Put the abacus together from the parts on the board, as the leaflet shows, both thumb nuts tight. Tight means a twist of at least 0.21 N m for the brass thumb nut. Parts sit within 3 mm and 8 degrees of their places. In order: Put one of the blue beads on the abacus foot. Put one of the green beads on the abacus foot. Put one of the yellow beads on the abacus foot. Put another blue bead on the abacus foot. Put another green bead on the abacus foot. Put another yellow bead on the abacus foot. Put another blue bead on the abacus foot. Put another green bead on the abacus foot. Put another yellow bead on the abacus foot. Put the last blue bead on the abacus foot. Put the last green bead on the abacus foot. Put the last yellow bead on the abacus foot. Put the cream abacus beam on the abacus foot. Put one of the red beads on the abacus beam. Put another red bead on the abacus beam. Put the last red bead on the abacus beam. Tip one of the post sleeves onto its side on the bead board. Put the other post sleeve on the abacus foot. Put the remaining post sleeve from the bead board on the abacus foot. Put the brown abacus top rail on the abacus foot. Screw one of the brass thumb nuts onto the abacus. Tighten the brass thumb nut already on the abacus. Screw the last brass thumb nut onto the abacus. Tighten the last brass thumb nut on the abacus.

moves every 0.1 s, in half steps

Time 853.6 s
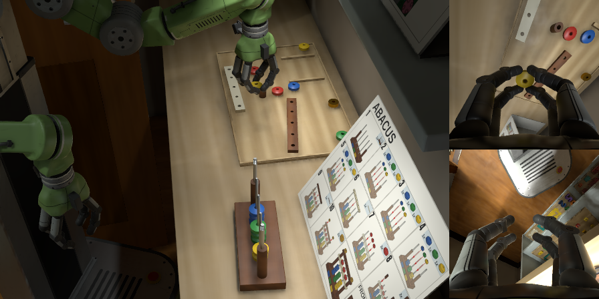C541 R415730451500600500569500572029t518477646i518523647m482523647r482477647e339664462 L511713548501600501587499548006t520511645i518490645m482492645r482510644e435671549

L518458361498512502500
L518458361498512500500
L516460361496514499500
L512462360496514499500
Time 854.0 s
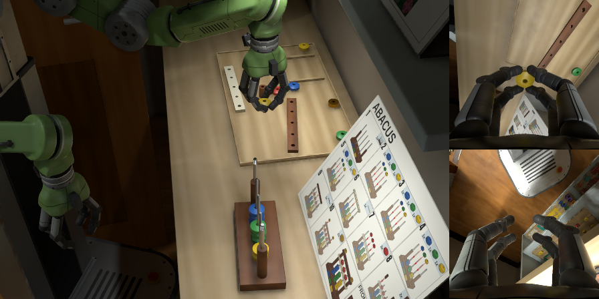C541 R415730451500600500569500572029t518477646i518523647m482523647r482477647e339664462 L514705520500600501592499540006t520511645i518490645m482492645r482510644e442664543

L510464360498514500500
L506468357498512500500t498492497i501512495m501508497r501489496e544472442
L501472356498512500500i501512495m501508497r501489496e541474436
L495476355498514500500i501512495m501508497r501489496e537474431
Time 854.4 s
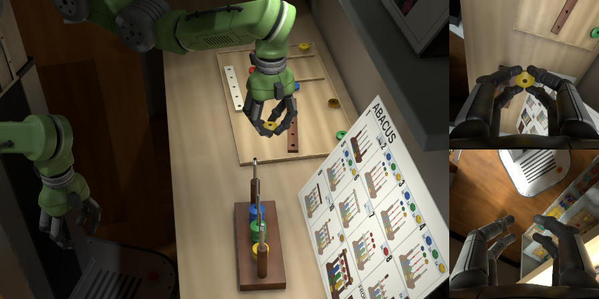C541 R415730450500600500569500572029t518477646i518523647m482523647r482477647e339664462 L515700491500600501595500532006t519511645i518489645m482492645r482510645e451658531

L490480357498514500500i501512494m501509496r501490495e534472428
Re500500502 L484484358498512500500i501512494m501509496r501490495e528476424
L480488355496512499500i501512494m502509496r501490495
L476492356496514499500i502512495m502509496r502490496
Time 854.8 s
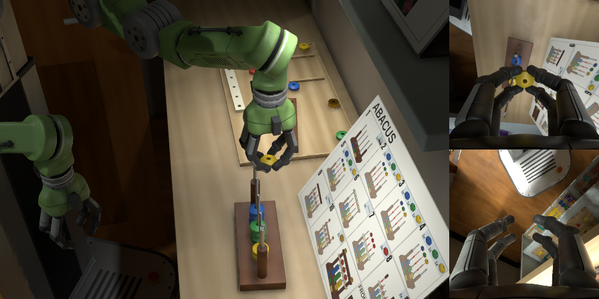C541 R415730450500600500569500572029t518477646i518523647m482523647r482477647e339664462 L513697461500600501597500523006t519511645i518489645m482492645r482510644e458652515

L473496362496512499500i502512495m502509496r502490496
L475500387498508498500i502512495m502509496r502490496
L481504418i502513494m502508496r502490495
L488504458496502497500i502513494m502508496r502490495
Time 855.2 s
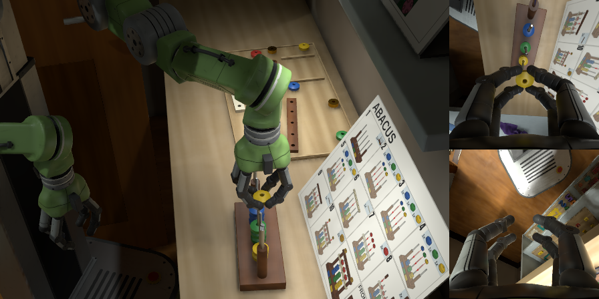C541 R415730450500600500569500572029t518477646i518523647m482523647r482477647e339664462 L508698440500600501598500518006t519511645i518489645m482492645r482510644e461646500

Li502513494m502508496r502490495
L500498502i502513495m502508497r502490496
L500498502i502513494m502508496r502490496
Li502513494m502508496r502490496
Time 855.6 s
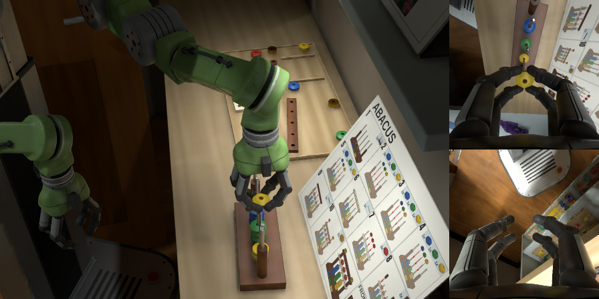C541 R415730450500600500569500572029t518477646i518523647m482523647r482477647e339664462 L508698439501600500598500518006t519511645i518489645m482492644r482510644e460646499

Li502513494m502508497r502490496
Li502513494m502508497r502490496
Li502513494m502508497r502490496
L499498506i502513494m502508496r502490495
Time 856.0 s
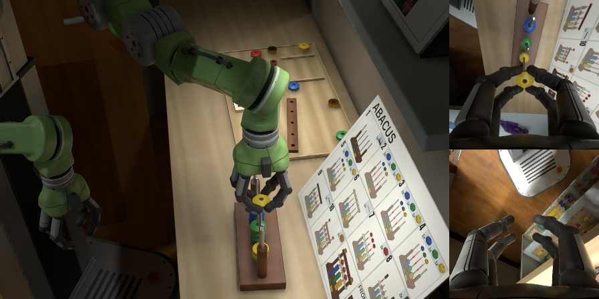C541 R415730450500600500569500572029t518477646i518523647m482523647r482477647e339664462 L508698439501600500598499518006t519511645i518489645m482492645r482510644e460646499

Li502513494m502508496r502490495
L497498506i502513494m502508497r502490496
Li502513494m502508497r502490496
Li502513494m502508497r502490496
Li502513494m502508497r502490496
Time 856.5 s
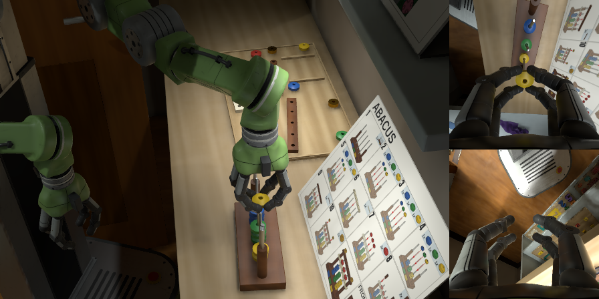C541 R415730450500600500569500572029t518477646i518523647m482523647r482477647e339664462 L508698439501600500598499518006t519511645i518489645m482492645r482510644e460646499

L500508502i502513494m502508497r502490496
L498528502i502513494m502508497r502490496
L498540502500500502500i502513494m502508497r502490496
L498540502i502513494m503508497r502490496
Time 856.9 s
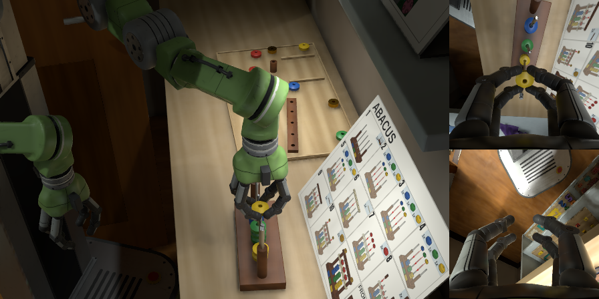C541 R415730450500600500569500572029t518477646i518523647m482523647r482477647e339664462 L508704439500600500598500518006t519511645i518489645m482492645r482510645e460648499

L500542502i503513494m503508497r503490496
L497556504i503513494m503508497r503490496
L497572504i503513494m503508497r503490496
L498582502i503513494m503508496r503490495
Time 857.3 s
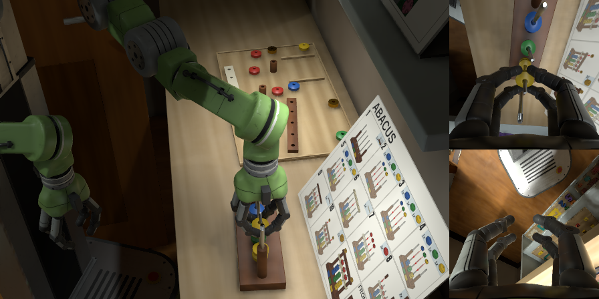C541 R415730450500600500569500572029t518477646i518523647m482523647r482477647e339664462 L508717439499600500598501518006t519511645i518489645m482492645r482510645e460653500

L500576502i503513494m503508496r503490495
L500560502i503513494m503508496r503490495
L499538504i503513494m503508497r503490496
L497516504i503513494m503508497r503490496
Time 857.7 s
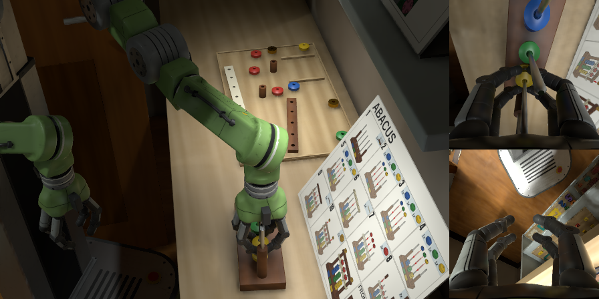C541 R415730450500600500569500572029t518477646i518523647m482523647r482477647e339664462 L508728439499600500598501518006t519511645i518489645m482492645r482510644e461656499

Li503513494m503508497r503490496
Li503513494m503508497r503490496
Li503513494m503508497r503490496
Lt499496498i502507497m502504498r502495498
L500498502t500501500i500501500m500501500r500499500
Li500499500m500499500r500501500
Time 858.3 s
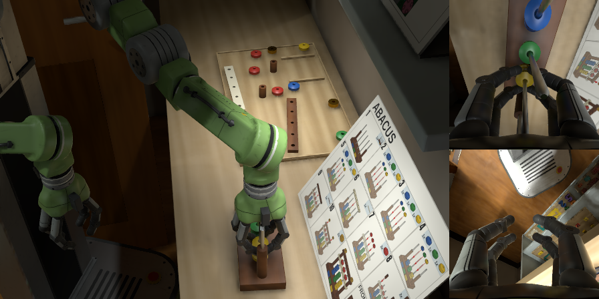C541 R415730450500600500569500572029t518477646i518523647m482523647r482477647e339664462 L508728439500600500598500518008t520512645i518488645m482492645r482511645e460657499

Lt500501500i500499500m500498500r500502500
L500480502t499502500i500498500m500497500r500502500
L498452502t499503500i500498500m500497500r500502500
L498416502t500503500i500497500m500497500r500502500
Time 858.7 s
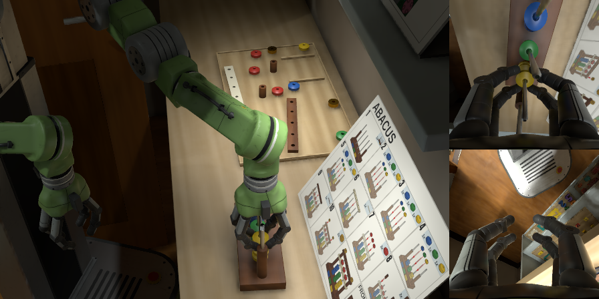C541 R415730450500600500569500572029t518477646i518523647m482523647r482477647e339664462 L508722439500600500598500518014t519516646i518485646m482488645r482514645e460656500

L497386504i500498499r500502499
L503376519500496500500t500501499
L509386546502488500500
L515422581502478500500t499500501i500499501m500497501r500501501
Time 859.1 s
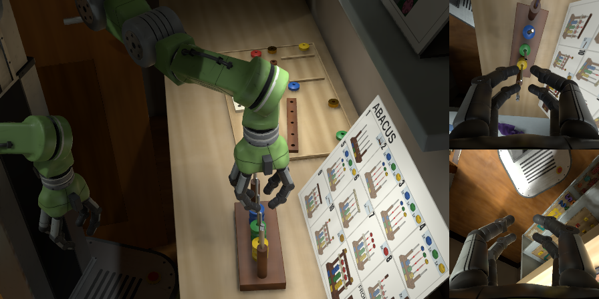C541 R415730450500600500569500572029t518477646i518523647m482523647r482477647e339664462 L509699445501600499597499523017t519517645i518484645m482486645r482516644e459649503

L521464613502470502500t499501502i500498502m500496501r500502502e491508567
L525500634502464502500m500496501r500502502e490528577
L529516638502462502500t500502501i500498501m500497501r500502501
L527526636502464502500t500501500
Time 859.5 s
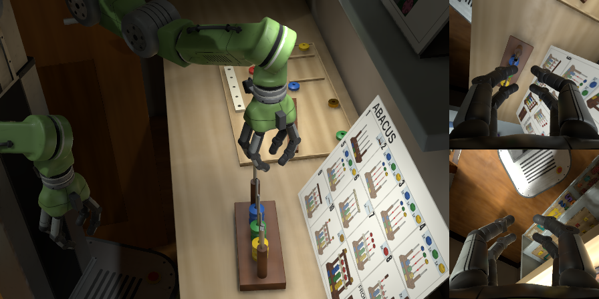C541 R415730451500600500569500572029t518477646i518523647m482523647r482477647e339663462 L514699471501600499588500547021t518518647i518482647m482482646r482518646e457653518

L527530636502464500500t500501500r500501500
L525532636502464500500m500499500
L525532636502462500500
L525532634502462500500
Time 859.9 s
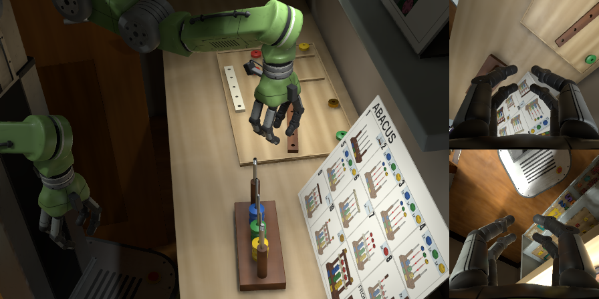C541 R415730450500600500569500572029t518477646i518523647m482523647r482477647e339663462 L520705499501600499573500568022t518519647i518481647m482481647r482519646e453659532

L526532632502464500500
L526532632502464500500
Re498500500 L527532634502464500500e500524540
L526532632502464500500
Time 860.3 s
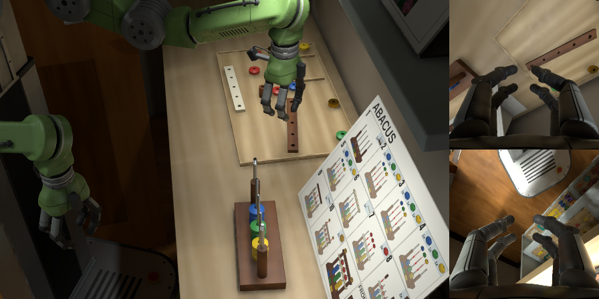C541 R415730451500600500569500572029t518477646i518523647m482523647r482477647e339663462 L525712527500600499553501585022t518519647i518481647m482481647r482519646e451663541

L526532632502464500500
L526532632502464500500
L528532632502464498500
L528530632502464498500
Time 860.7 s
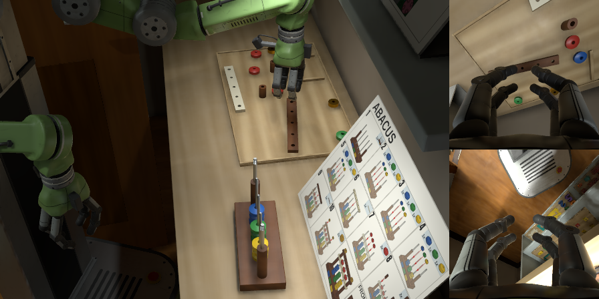C541 R415730451500600500569500572029t518477646i518523647m482523647r482477647e339663462 L531719554500600499530501596022t518519647i518481647m482481647r482519646e454665549

L526530632502464498500
L526532632502464498500
L526534630502464498500
L523538609502470498500
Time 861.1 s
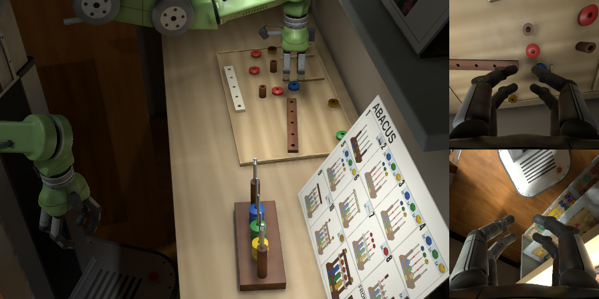C541 R415730451500600500569500572029t518477646i518523647m482523647r482477647e339663462 L536726581499600499504501600022t518519647i518481647m482481647r482519646e461665559

L515550571502482498500
L507546533502492498500
L500524510
hold
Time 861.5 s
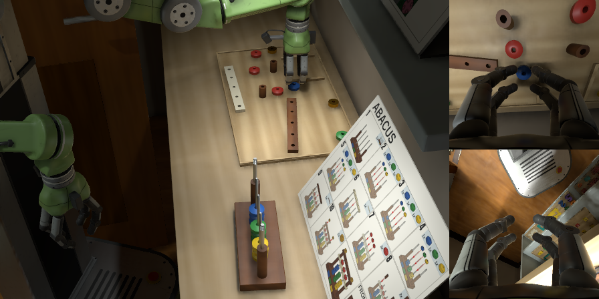C541 R415730451500600500569500572029t518477646i518523647m482523647r482477647e339663462 L538734588499600500499500600022t518519647i518481647m482481647r482519646e465666564

hold
hold
hold
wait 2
L498498498
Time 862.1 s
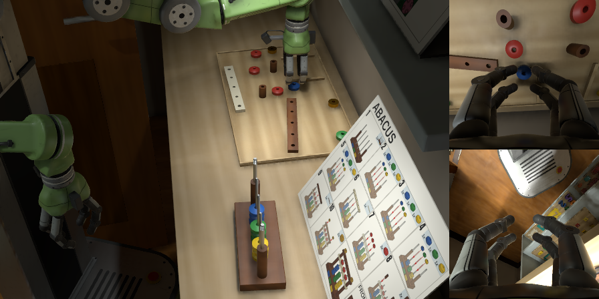C541 R415730451500600500569500572029t518477646i518523647m482523647r482477647e339663462 L538733588500600500499500600022t518519647i518481647m482481647r482519646e465666563

L499498496
hold
hold
hold
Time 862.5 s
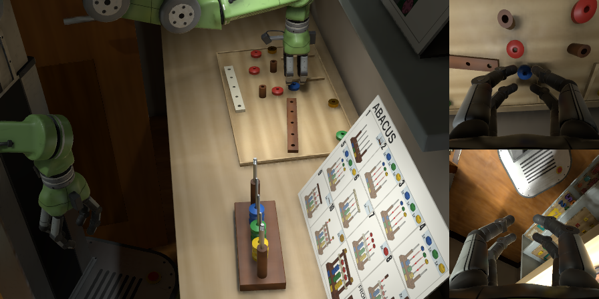C541 R415730451500600500569500572029t518477646i518523647m482523647r482477647e339663462 L538733587500600500499500600022t518519647i518481647m482481647r482519646e465666563

L500512500
L500526500
L498530500
L498524498
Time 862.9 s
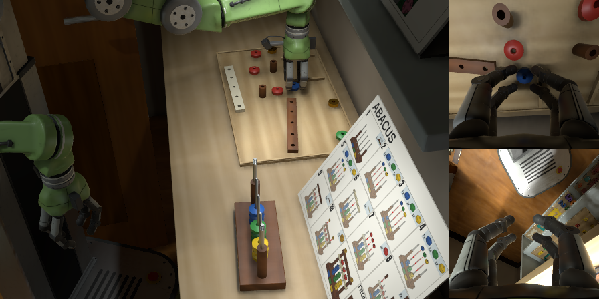C541 R415730451500600500569500572029t518477646i518523647m482523647r482477647e339663462 L538738588500600500499500600022t518519647i518481647m482481647r482519646e465667563

L497514495
L499504494
hold
L498500498
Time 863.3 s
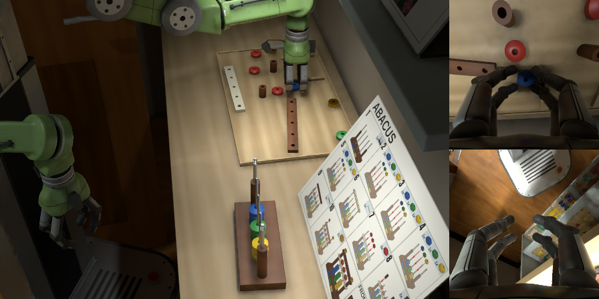C541 R415730451500600500569500572029t518477646i518523647m482523647r482477647e339663462 L538740587500600500499500600022t518519647i518481647m482481647r482519646e465667563

L498504498
L498508500
hold
hold
hold
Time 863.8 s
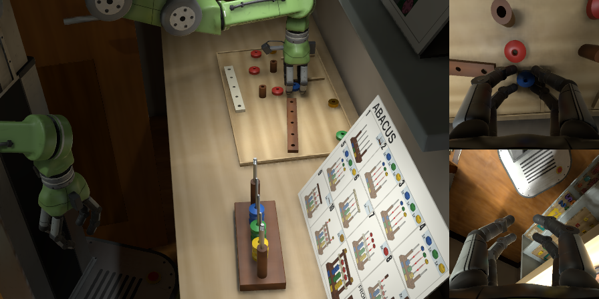C541 R415730451500600500569500572029t518477646i518523647m482523647r482477647e339663462 L538740587500600500499500600022t518519647i518481647m482481647r482519646e465668563

Lt500495500i500505500m500505500r500496500
hold
Lt500495500i500505500m500505500r500495500
Lt500498499i500503499m500503499r500498499
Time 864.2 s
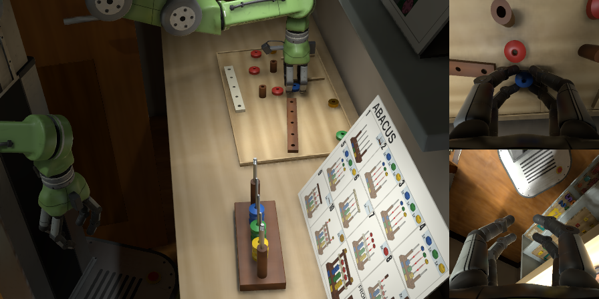C541 R415730451500600500569500572029t518477646i518523647m482523647r482477647e339663462 L538740587500600500499500600014t518514647i518485647m482485647r482515646e465668563

Lt500494498i500508497m500508497r500492497
Lt500490496i500514494m500514494r500486494
L497488493500502500500t500489496i500515494m500515494r500485494
L493462481500506500500
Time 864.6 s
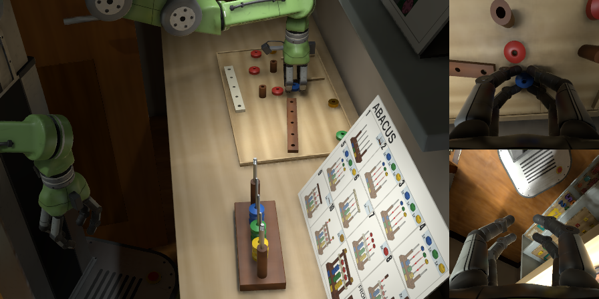C541 R415730451500600500569500572029t518477646i518523647m482523647r482477647e339663462 L538740586500600500499500600005t519510645i518490645m482489645r482511645e465668563

L487442455500516498500
L478436420500530498500t499494497
L471440390500538500500
L468444380500542502500t499495497i500509496m500509496r500489495e464502456
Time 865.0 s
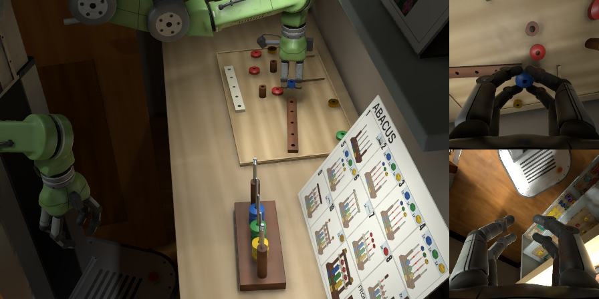C541 R415730451500600500569500572029t518477646i518523647m482523647r482477647e339663462 L534728572501600501517499598003t520509645i518490645m482491644r482511645e458668556

L469446378500542502500t499496498m500508496r500490496e470502461
Re500500500 L470446380498544502500m500509496r500489496e473492463
L470446380498542502500t499494498i500511496m500510496r500488495
L469448378498542502500t499494497i500511495
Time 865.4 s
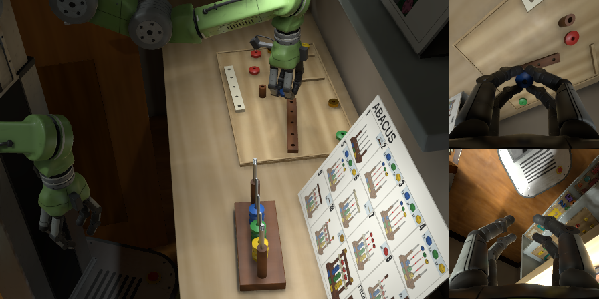C541 R415730451500600500569500572029t518477646i518523647m482523647r482477647e339663462 L528717547501600501546499589003t520509645i518490645m482491644r482511645e451667548

L469448378500542502500
L469448378500544502500
L469450376498544502500
L467456375497542504500
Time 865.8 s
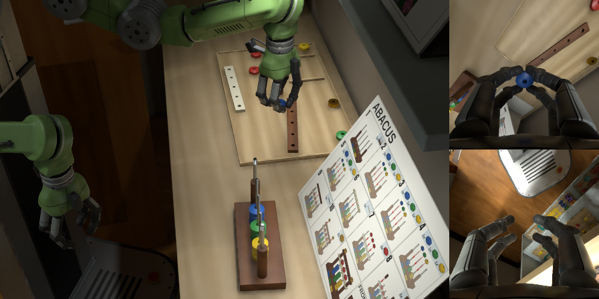C541 R415730451500600500569500572029t518477646i518523647m482523647r482477647e339664462 L522707522501600501570499571003t520509645i518490644m482491645r482512645e449662541

L467460373498542502500
L468464371498542502500
L468470371498542502500
L468476371500542502500
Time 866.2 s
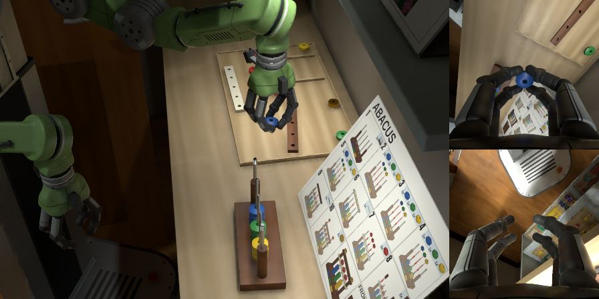C541 R415730451500600500569500572029t518477646i518523647m482523647r482477647e339663462 L515700495500600500588499547003t520509645i518490644m482491645r482512645e450657532

L466482369500542500500e515486442
Re500504500 L466486369498542500500e516492436
L470494386498534500500
L477502413498518500500
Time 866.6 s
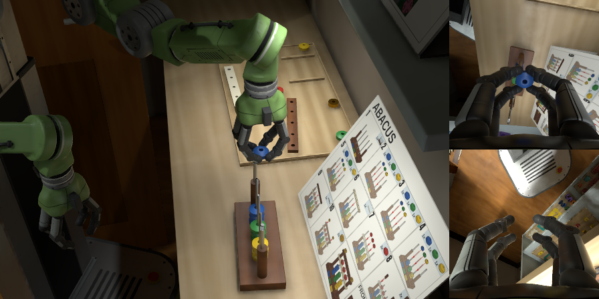C541 R415730450500600500569500572029t518477646i518523647m482523647r482477647e339664462 L509697469500600501598499521003t520509645i518490644m482491645r482512645e454654519

L486506447498506500500
L493504479
hold
hold
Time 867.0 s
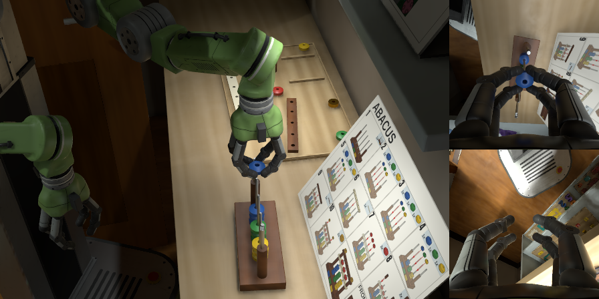C541 R415730450500600500569500572029t518477646i518523647m482523647r482477647e339664462 L507698462500600501598500518003t520509645i518490644m482491645r482512645e454654515

L500498502498500500500
hold
hold
hold
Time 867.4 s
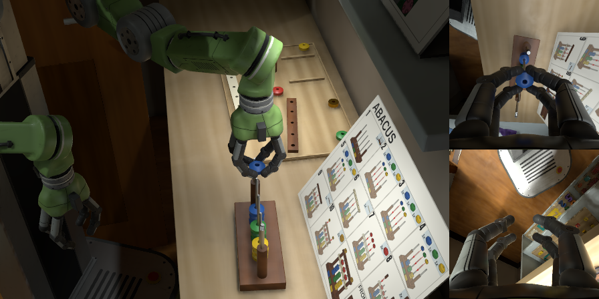C541 R415730450500600500569500572029t518477646i518523647m482523647r482477647e339664462 L507698462500600500598500518003t520509645i518490644m482491645r482512645e454654515

L499498504
L499498506
hold
hold
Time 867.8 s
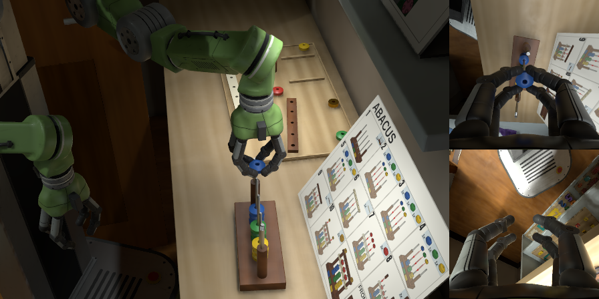C541 R415730450500600500569500572029t518477646i518523647m482523647r482477647e339664462 L507698462500600500598500518003t520509645i518490644m482491645r482512645e454654515

hold
L498522502
L497544504
L497550504
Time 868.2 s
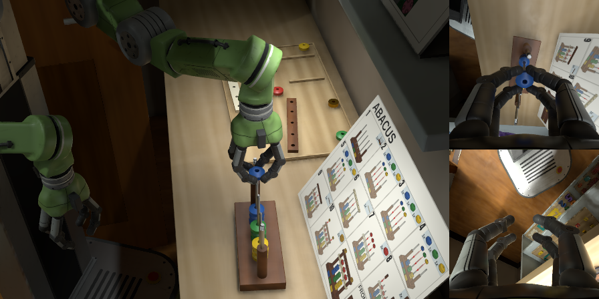C541 R415730450500600500569500572029t518477646i518523647m482523647r482477647e339664462 L507704463500600500598500518003t520509645i518490644m482491645r482512645e454656516

L498548502
L498566502
L498582502
L500578502
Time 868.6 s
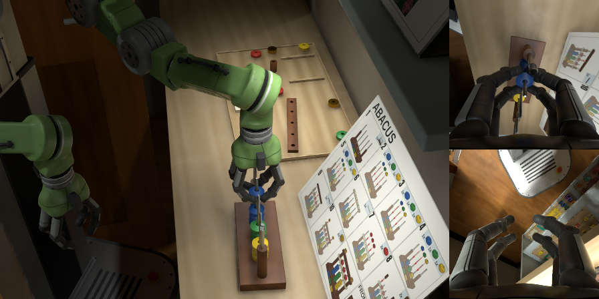C541 R415730450500600500569500572029t518477646i518523647m482523647r482477647e339664462 L507718462500600500598500518003t520509645i518491644m482491645r482512645e453663516

L500562502
L500534502
hold
hold
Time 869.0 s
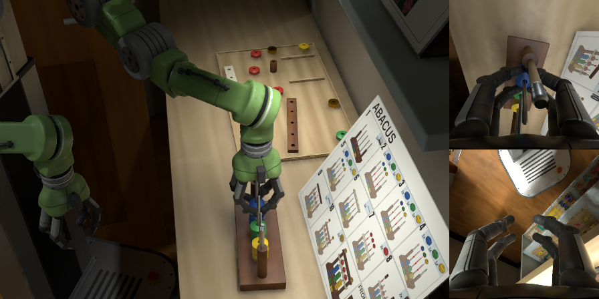C541 R415730450500600500569500572029t518477646i518523647m482523647r482477647e339664462 L507725462500600500598500518003t520509645i518491644m482491645r482512645e453666517

hold
hold
L498496502t499499499i500504498m500504498r500494497
Lt499509501i500493501m500493501r500505500
L500492502t499515502i500485502m500485502r500513501
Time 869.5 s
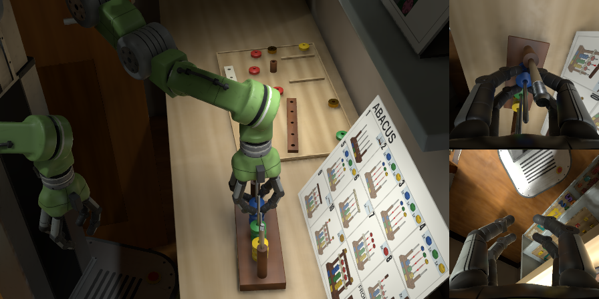C541 R415730450500600500569500572029t518477646i518523647m482523647r482477647e339664462 L507724462500600500598500518012t519514645i518487645m482488645r482514645e452666517

L500466502t499515502i500484502m500484502r500514502
L500434502t499510501m500487501r500512501
L499396504t499503500i500495500m500495500r500505500
L504378511500498502500i500499500m500499500r500501500
